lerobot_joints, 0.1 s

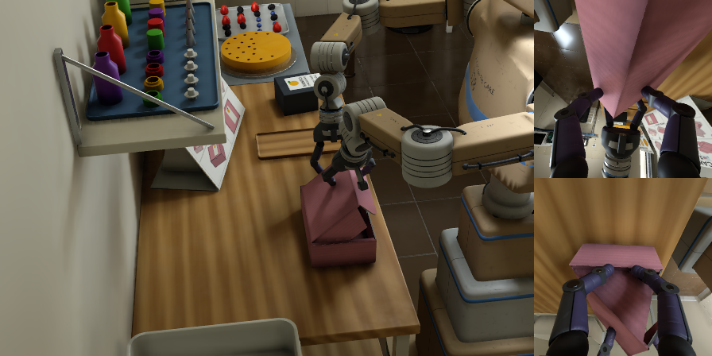R joints 84 21 -94 85 -68 1 -26, 420 -107 86, 1 28 -96, -100 1 -1, 25, tips 0 -21 147, 0 20 147. L joints 89 15 -95 90 -55 6 -2, 403 -14 149, 1 -52 -86, 98 18 -10, 56, tips 0 35 146, 0 -37 146. Torso joints 528. Base. Camera 660 1455 1237, -4 -81 -59, -99 9 -6
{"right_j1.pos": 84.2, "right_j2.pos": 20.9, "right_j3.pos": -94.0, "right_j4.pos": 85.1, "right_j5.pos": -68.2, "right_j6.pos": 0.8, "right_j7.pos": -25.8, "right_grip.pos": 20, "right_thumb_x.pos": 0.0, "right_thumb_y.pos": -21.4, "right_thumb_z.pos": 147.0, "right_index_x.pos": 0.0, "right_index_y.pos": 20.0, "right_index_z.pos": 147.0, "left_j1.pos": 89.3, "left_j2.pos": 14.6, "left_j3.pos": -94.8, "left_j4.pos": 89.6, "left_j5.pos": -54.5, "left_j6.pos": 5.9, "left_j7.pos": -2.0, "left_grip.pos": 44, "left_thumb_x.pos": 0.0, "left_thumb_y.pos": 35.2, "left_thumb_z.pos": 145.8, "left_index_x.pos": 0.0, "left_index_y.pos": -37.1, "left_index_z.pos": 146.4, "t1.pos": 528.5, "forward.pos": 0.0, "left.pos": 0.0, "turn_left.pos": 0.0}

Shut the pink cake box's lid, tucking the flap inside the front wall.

{"right_j1.pos": 84.0, "right_j2.pos": 20.6, "right_j3.pos": -94.1, "right_j4.pos": 84.6, "right_j5.pos": -68.0, "right_j6.pos": 0.8, "right_j7.pos": -26.0, "right_grip.pos": 32, "right_thumb_x.pos": 0.0, "right_thumb_y.pos": -30.2, "right_thumb_z.pos": 149.2, "right_index_x.pos": 0.0, "right_index_y.pos": 27.2, "right_index_z.pos": 148.5, "left_j1.pos": 89.3, "left_j2.pos": 14.6, "left_j3.pos": -94.7, "left_j4.pos": 89.8, "left_j5.pos": -54.6, "left_j6.pos": 5.7, "left_j7.pos": -1.8, "left_grip.pos": 31, "left_thumb_x.pos": 0.0, "left_thumb_y.pos": 31.1, "left_thumb_z.pos": 145.7, "left_index_x.pos": 0.0, "left_index_y.pos": -27.1, "left_index_z.pos": 145.4, "t1.pos": 528.3, "forward.pos": 0.0, "left.pos": 0.1, "turn_left.pos": 0.0}
